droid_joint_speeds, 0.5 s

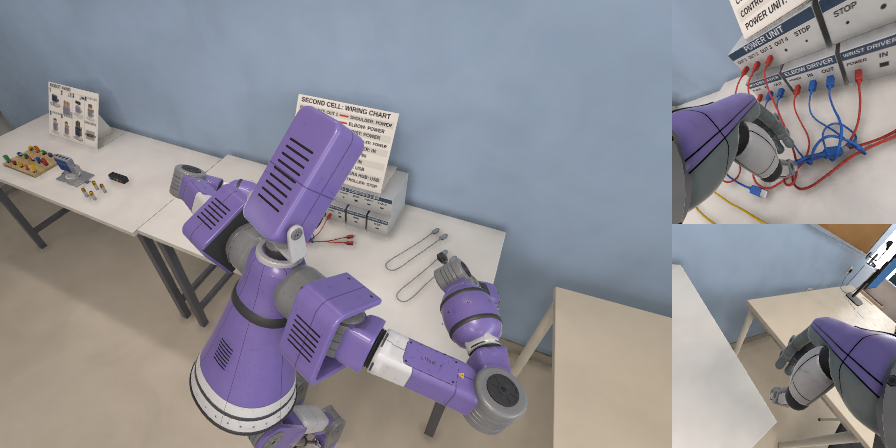R joints 82 71 -68 127 41 -88 94, 467 -307 192, 7 6 -100, 78 -62 2, 25, tips 15 27 124, 24 67 125, 7 66 125, -10 41 66. L joints 43 87 -55 133 27 -82 115, 346 401 95, 1 3 -100, -57 -82 -3, 17, tips 15 -31 125, 24 -62 125, 6 -63 126, -10 -40 66. Torso joints 469. Base. Camera -219 -502 1113, 48 54 -69, 72 -69 -3

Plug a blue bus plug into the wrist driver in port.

[0.00, 0.00, 0.00, 0.00, 0.00, 0.00, 0.00, 0.73, 0.000, 0.000, 0.000, 0.000, 0.000, 0.000, 0.000, 0.000, 0.000, 0.000, 0.000, 0.000, -0.06, -0.08, -0.05, -0.09, -0.12, 0.05, 0.03, 0.83, 0.000, 0.000, 0.000, 0.000, 0.000, 0.000, 0.000, 0.000, 0.000, 0.000, 0.000, 0.000, 0.000, 0.000, 0.000, 0.000]
